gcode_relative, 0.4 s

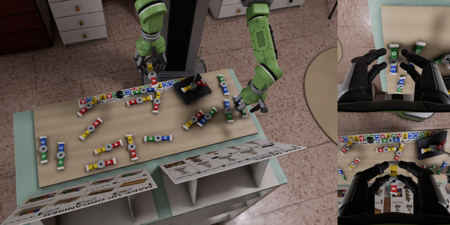R 505 -192 231, 7 0 -100, -19 98 -2, 18, tips 18 -17 146, 18 17 146, -18 17 146, -18 -17 146. L 579 194 54, -4 -1 -100, 20 -98 0, 31, tips 18 23 146, 18 -24 146, -18 -24 147, -18 24 147. Base. Camera 1161 -223 1063, -49 9 -87, 7 100 6

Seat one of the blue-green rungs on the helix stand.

T1 G91 G1 X-26.1 Y74.5 Z51.9 A-0.2 B-0.3 C3.0 S3.5
T2 G91 G1 X-0.1 Y0.3 Z0.0 A0.0 B0.0 C0.0 S31.3
